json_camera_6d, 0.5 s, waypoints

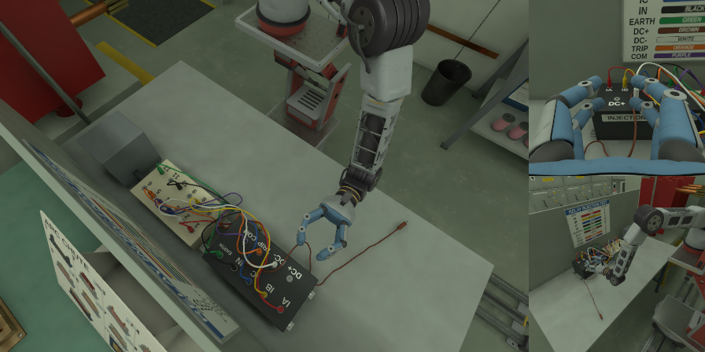R 116 170 649, -63 69 -36, -78 -56 28, 41, tips 19 -28 146, 18 28 147, -18 27 147, -18 -28 147. Base. Camera 830, 1 -45 -89
{"arm": {"position": [0.116, 0.170, 0.649], "rotation": [0.007, -0.453, -0.892, -0.779, -0.561, 0.279], "gripper": 0.041, "thumb": [0.019, -0.028, 0.146], "index": [0.018, 0.028, 0.147], "middle": [-0.018, 0.027, 0.147], "ring": [-0.018, -0.028, 0.147]}, "base": [0.000, 0.000, 0.000]}

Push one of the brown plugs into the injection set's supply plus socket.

{"arm": {"position": [0.131, 0.154, 0.672], "rotation": [0.007, -0.453, -0.891, -0.777, -0.564, 0.281], "gripper": 0.040, "thumb": [0.019, -0.027, 0.146], "index": [0.018, 0.029, 0.147], "middle": [-0.018, 0.028, 0.147], "ring": [-0.018, -0.027, 0.147]}, "base": [0.000, 0.000, 0.000]}
